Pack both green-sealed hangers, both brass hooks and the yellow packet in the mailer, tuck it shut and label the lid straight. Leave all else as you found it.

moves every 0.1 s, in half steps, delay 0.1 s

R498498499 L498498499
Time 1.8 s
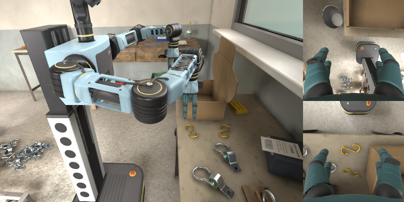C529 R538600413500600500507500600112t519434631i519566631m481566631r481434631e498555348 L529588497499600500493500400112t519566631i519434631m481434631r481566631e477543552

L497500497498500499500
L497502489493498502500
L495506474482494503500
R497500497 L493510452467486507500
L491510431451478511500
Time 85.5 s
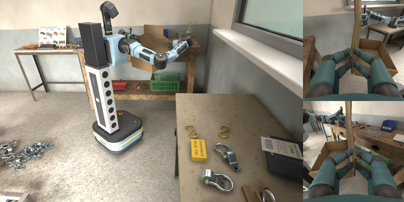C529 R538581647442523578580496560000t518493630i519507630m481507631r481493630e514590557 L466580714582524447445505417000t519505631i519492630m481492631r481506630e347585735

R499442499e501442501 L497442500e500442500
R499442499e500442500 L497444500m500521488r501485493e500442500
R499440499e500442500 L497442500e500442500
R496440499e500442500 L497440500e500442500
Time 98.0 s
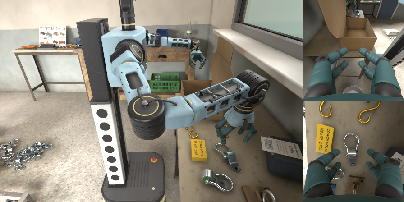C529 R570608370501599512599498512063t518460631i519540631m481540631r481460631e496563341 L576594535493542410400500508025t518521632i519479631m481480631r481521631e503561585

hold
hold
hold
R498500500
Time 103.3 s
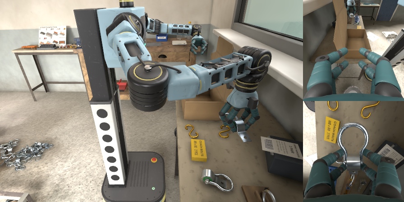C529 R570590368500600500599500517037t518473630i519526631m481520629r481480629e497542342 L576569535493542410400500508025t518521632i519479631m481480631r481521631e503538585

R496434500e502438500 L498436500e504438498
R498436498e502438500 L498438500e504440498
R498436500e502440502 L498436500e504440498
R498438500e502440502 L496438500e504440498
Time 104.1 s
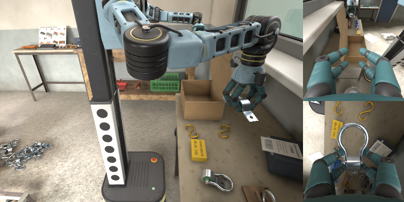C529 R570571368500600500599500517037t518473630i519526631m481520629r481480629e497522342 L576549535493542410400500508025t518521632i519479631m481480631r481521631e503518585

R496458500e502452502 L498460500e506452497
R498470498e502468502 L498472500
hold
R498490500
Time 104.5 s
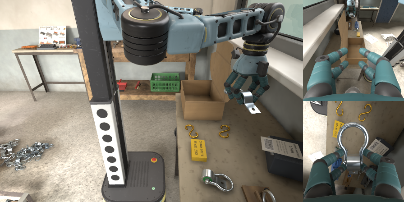C529 R570565368500600500599500517037t518473630i519526631m481520629r481480629e497514342 L576543534493542410400500508025t518521632i519479631m481480631r481521631e503510585

hold
hold
R483502540502484498500
R469506582505470495500
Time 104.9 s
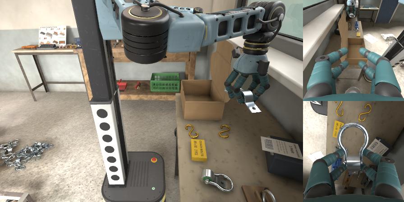C529 R570565368500600500599500517037t518473630i519526631m481520629r481480629e497513342 L576543534493542410400500508025t518521632i519479631m481480631r481521631e503509585

R457512616507458495500
R451512631507452495500
R451514635507450495500
R454514636507450495500
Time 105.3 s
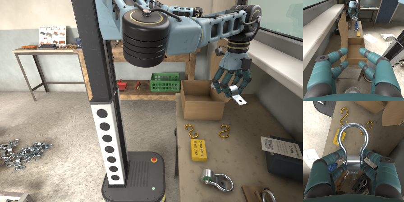C529 R564567385503600503593496538037t518473630i519526631m481520629r481480629e497515343 L576543535493542410400500508025t518521632i519479631m481480631r481521631e503509585

R462514637507450495500
R470514638509450493500
R484514639509450493500
R497514641509450493500
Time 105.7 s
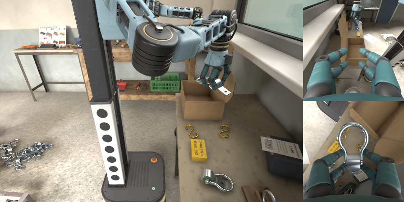C529 R559570406504600507579492561037t518473630i519526631m481520629r481480629e501522348 L576543535493542410400500508025t518521632i519479631m481480631r481521631e503509585

R506512640507450493500
R513514641507450495500
R517514641507450493500
R517516641509450493500
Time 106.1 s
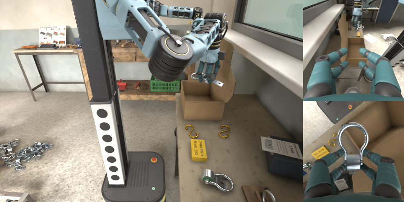C529 R560572429505599512560487579037t518473630i519526631m481520629r481480629e511531359 L576543535493542410400500508025t518521632i519479631m481480631r481521631e503509585

R516520639509450493500
R516526637509450493500
R516532637509450493500i500482494r500508498
R516538633507452493500
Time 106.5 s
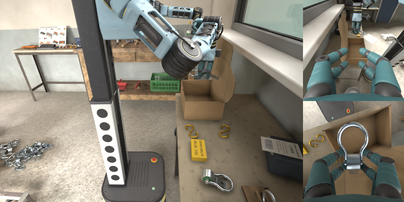C529 R563576451503598517536482592037t518473630i519526631m481520629r481480629e521536374 L576543535493542410400500508025t518521632i519479631m481480631r481521631e503509585

R514548621507456493500
R512560605507464493500
R510576581505474495500i500483495
R505592560504484498500
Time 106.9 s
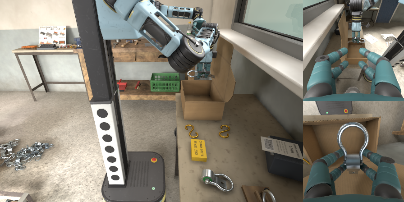C529 R566584470502598521513479597037t518473630i519526630m481520629r481480629e527537390 L576543535493542410400500508025t518521632i519479631m481480631r481521631e503509585

R503604540
R500612530
R501614524502500498500
R499614522
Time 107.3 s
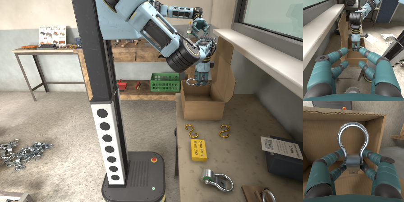C529 R566601478501598522508478597037t518473630i519526630m481520629r481480629e526540399 L576543535493542410400500508025t518521632i519479631m481480631r481521631e503509585

R500610520
R498602518
R500584514
R499566508t500508499i500487497m500494499r500506499
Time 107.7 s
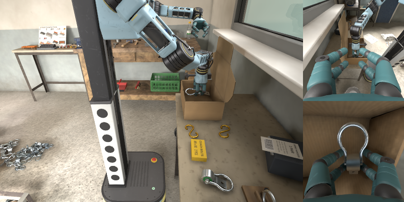C529 R567618482501597522508478597037t518473630i519526630m481519629r481480629e523543408 L576543535493542410400500508025t518521632i519479631m481480631r481521631e503509585

R498542502t500503499i500496499m500498499r500502499
Rt500499500i500501500m500501500r500499500
Rt500497500i500503500m500503500r500497500
Rt500496500i500505500m500505500r500495500
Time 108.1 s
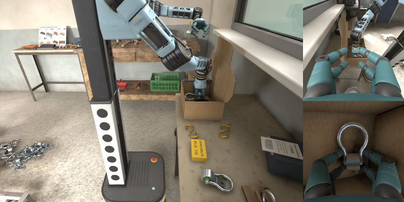C529 R567624483502597522508477597041t518471631i519528631m481521629r481478630e522544413 L576543535493542410400500508025t518521632i519479631m481480631r481521631e503509585

Ri500503500r500496500
Rt500499500m500506500r500494500
Ri500502500m500507501r500494501
Rr500495501
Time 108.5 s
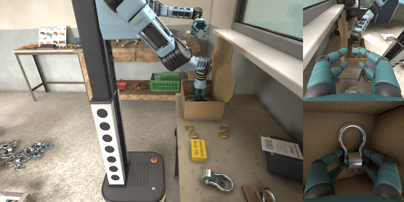C529 R567625483502597523508477597046t518468631i519531631m481526629r481473630e522544413 L576543535493542410400500508025t518521632i519479631m481480631r481521631e503509585

Rt500499500m500504501r500496501
Rm500503501
hold
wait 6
R498452498
